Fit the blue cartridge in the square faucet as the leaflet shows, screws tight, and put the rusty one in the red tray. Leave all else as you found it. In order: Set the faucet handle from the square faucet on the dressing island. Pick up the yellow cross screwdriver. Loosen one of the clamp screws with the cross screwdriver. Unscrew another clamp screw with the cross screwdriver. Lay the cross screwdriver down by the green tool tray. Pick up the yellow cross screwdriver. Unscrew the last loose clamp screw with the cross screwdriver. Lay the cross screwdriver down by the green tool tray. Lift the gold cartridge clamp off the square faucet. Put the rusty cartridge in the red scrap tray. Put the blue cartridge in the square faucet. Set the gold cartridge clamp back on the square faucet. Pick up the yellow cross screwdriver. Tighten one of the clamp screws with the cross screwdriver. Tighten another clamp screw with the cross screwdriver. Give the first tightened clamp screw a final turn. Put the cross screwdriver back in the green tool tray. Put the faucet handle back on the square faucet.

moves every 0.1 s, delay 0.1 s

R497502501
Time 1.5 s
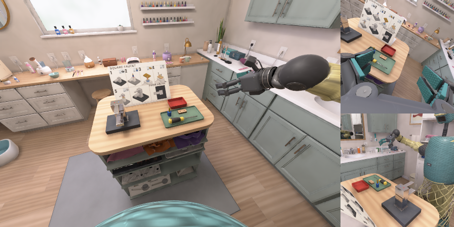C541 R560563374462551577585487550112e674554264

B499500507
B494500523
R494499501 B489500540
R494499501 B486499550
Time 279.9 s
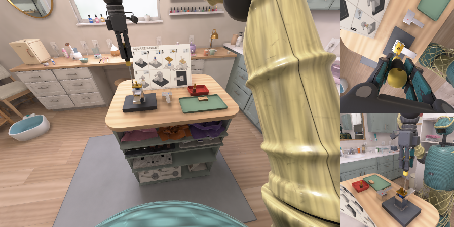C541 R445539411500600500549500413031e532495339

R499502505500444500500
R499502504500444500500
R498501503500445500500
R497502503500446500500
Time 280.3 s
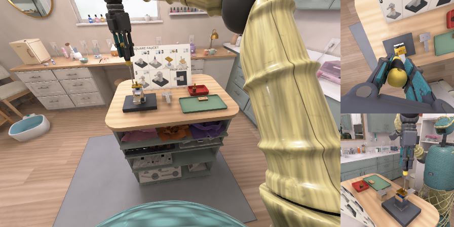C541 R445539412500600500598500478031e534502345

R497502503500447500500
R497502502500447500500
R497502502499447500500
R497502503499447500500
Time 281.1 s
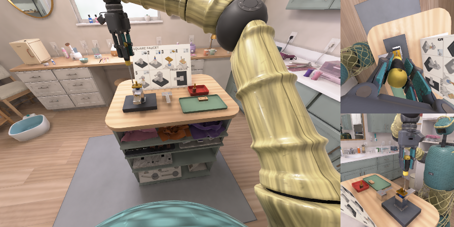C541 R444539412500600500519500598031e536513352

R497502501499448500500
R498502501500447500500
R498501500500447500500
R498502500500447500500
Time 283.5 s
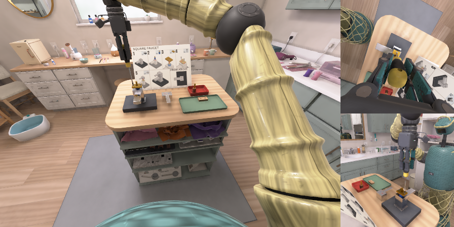C541 R444541412499600500492500600031e537512352

R499505503500553499500
R499505503500554499500
R499505503500554498500
R499505503499554498500
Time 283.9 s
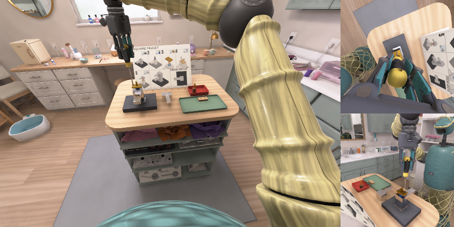C541 R444541412499600500565501576031e536507348

R499505502499555498500
R500504502500556498500
R500504501500556499500
R499504501499556499500
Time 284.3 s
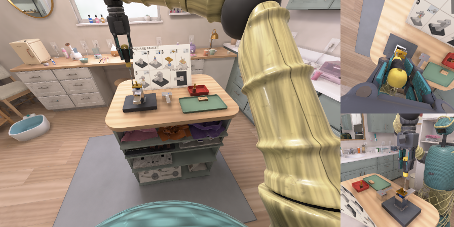C541 R445541412499600500600501505031e535500344

R499504501499557498500
R498504501499556498500
R498504501499556498500
R499504501499556498500
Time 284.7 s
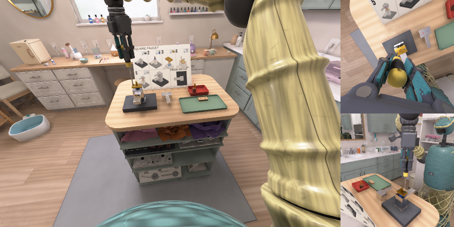C541 R445541411499600500570501429031e532494338

R499504502499543498500
R499504502499521498500
R499504502500506499500
hold
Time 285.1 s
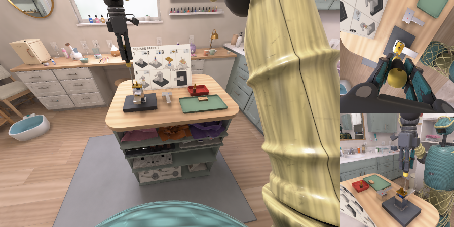C541 R445541411499600500528501404031e530491335

hold
R499500503
R498496502499496498500
R498495502500477498500
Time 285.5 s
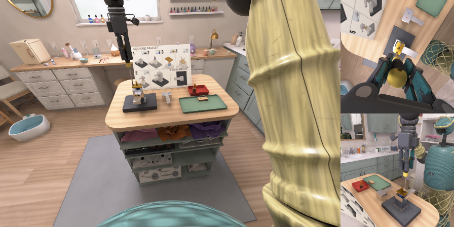C541 R445540411499600500528500404031e529491334

R498498502500456500500
R499501504500447500500
R499502505500444500500
R498502504500444501500
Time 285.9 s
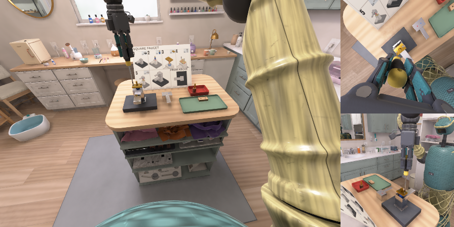C541 R445539411500600500580500440031e532496340

R498502503500445501500
R497502503500445500500
R497502503500444500500
R497501503500445500500
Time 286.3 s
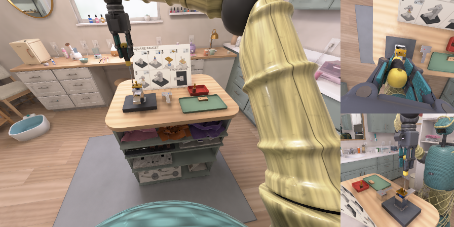C541 R444539412500600501598500519031e535503345

R498501502500446500500
R498502502499447500500
R497502502499447500500
R497503502500447500500
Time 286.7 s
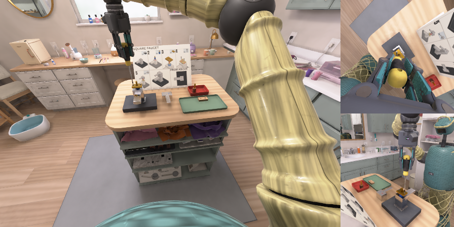C541 R444539412500600500554500584031e536509350

R497502502500448500500
R497502501500447500500
R497502501500447500500
R498502501500447500500
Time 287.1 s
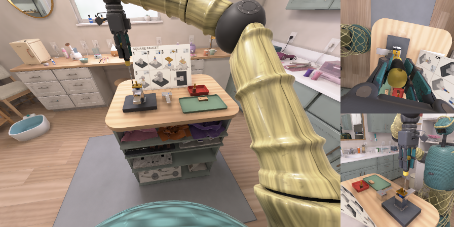C541 R444540411500600500478500598031e536514353

R499501501500447500500
R499501501500448500500
R498502501500447500500
R498502501500447500500
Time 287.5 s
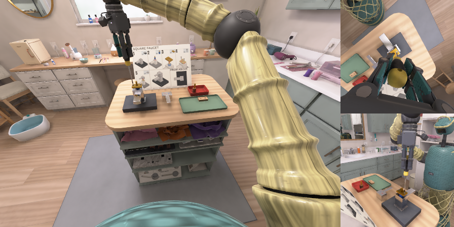C541 R444539411500600500415499553031e537519356

R499502501500447499500
R500502501500451499500e529504503
R499502501500459500500
R499503501500471500500
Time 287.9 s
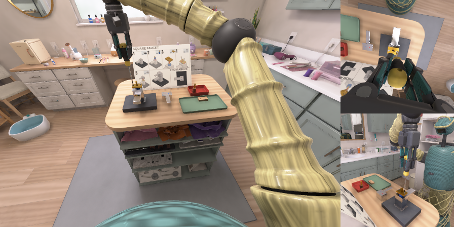C541 R444540410500600500401500488031e537521357

R499508502499485500500
R499510503499501500500
R498507503500516500500
R498505503500530500500
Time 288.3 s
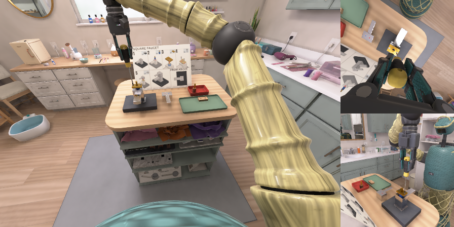C541 R444541410500600500405500468031e538523358

R497505504500543499500
R497505504499550499500
R497505504500554499500
R498505504500554499500e527485493
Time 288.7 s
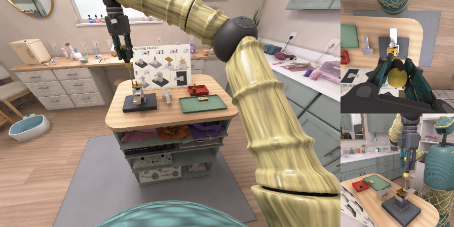C541 R444541411500600500405500531031e538519356

R498505504500553499500
R498505504500554499500
R498505504500554499500
R499505504500555499500
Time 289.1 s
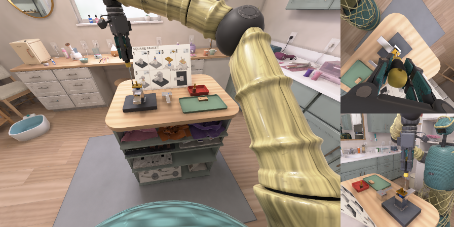C541 R444541411499600500455500589031e537513353

R499505504500554499500
R499504504500553498500
R499504504499554498500
R499504503500555498500
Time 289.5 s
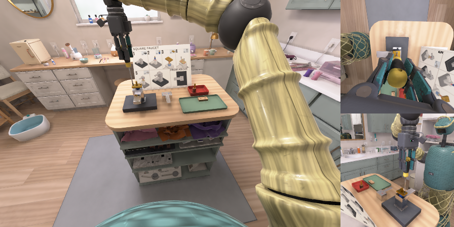C541 R444541412499600500532501595031e536508349

R500504502500555498500
R500504502500555498500
R500504502500556498500
R499504502500556498500
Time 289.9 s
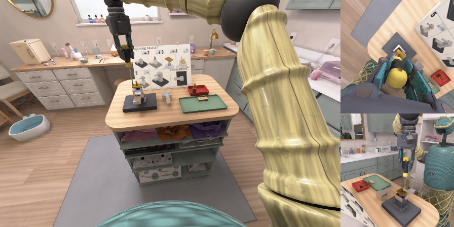C541 R444541412499600500591501541031e535502345

R499504501500556498500
R499504501499556498500
R499504501499557499500
R499504501499556498500e516477481
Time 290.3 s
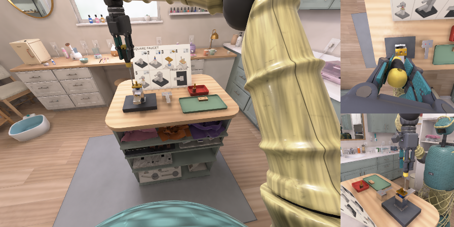C541 R445541412499600500592501460031e533495339

R499504501499556498500e513477480
R498504501499555498500
R499504501499539498500
R499504502499517498500
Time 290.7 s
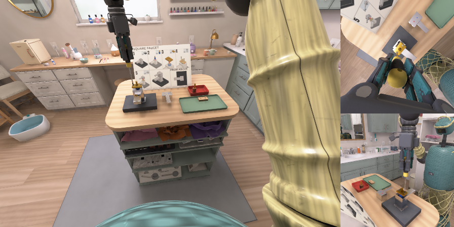C541 R445541411499600500542501409031e529490334

hold
R500504503499500499500
hold
R499504502
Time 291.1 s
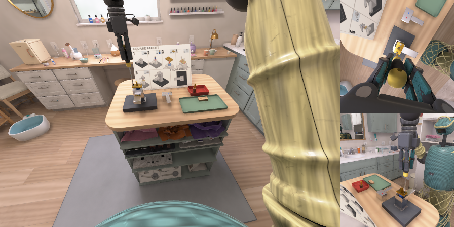C541 R445541411499600500527501404031e528489333

R498501502
R498497502e527496501
R498495502500483499500e535505510
R499497503500460500500e540510515
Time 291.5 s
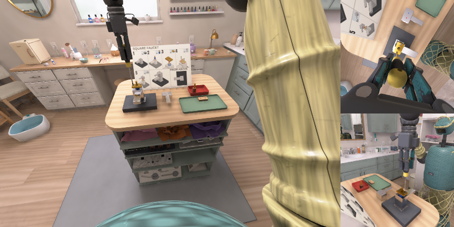C541 R445540411500600500530500405031e529491334

R500501504500447500500
R499502504500445500500
R498501503500448500500
R497501503499452500500e531507508
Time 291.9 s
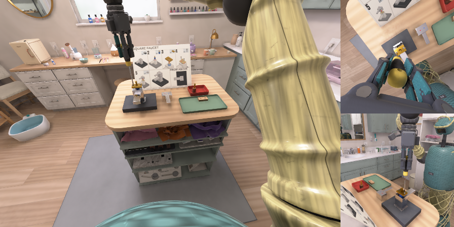C541 R445540411500600500588500452031e533497341

R497502503499452500500
R497502503500448500500
R498502503500446501500
R498502503500446501500
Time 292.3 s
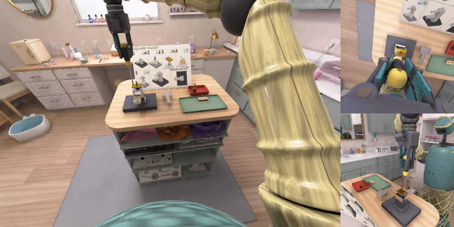C541 R445539412500600500599500515031e534501344

R498502503500447500500e531508508
R497502502500447500500
R496501501500447500500
R497502502500448500500
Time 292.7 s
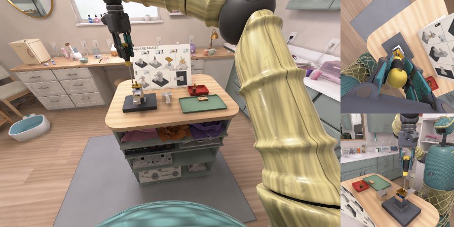C541 R444540412500600500557500582031e536507348

R497502502500447500500
R498502501500446500500
R498502501500446500500
R498502501500447500500
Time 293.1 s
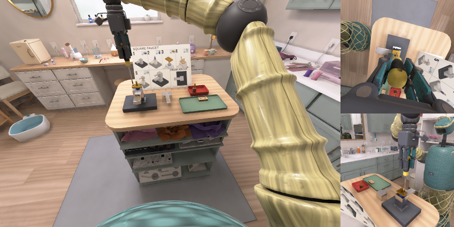C541 R444540411499600501472499596031e537514353

R498502501500448499500
R498501501500447499500
R498502501499448500500
R499502501499447500500
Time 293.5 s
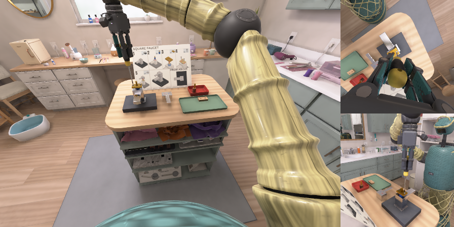C541 R444540411500600500412500548031e537519355

R500502501500447500500
R500502501500453500500e529514508
R499502501500462500500
R498505502500476500500
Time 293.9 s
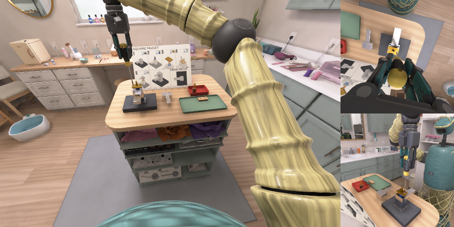C541 R444540411500600500403500477031e537524358

R498509502500490500500
R498508502500506500500
R498505502500520500500
R497504503499534500500
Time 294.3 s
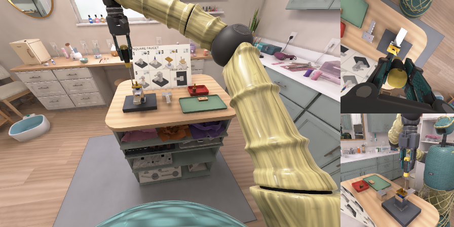C541 R444542410500600500406500467031e537525359

R497504504499545500500
R497504504499552499500
R497504503500554499500
R498504503500554499500
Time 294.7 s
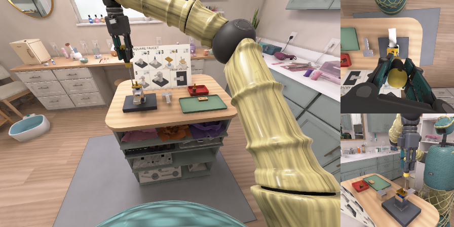C541 R444542411500600500407500537031e537520356

R498504504500553500500
R499504505500554500500
R499504504500553499500e528491496
R499504504500553499500
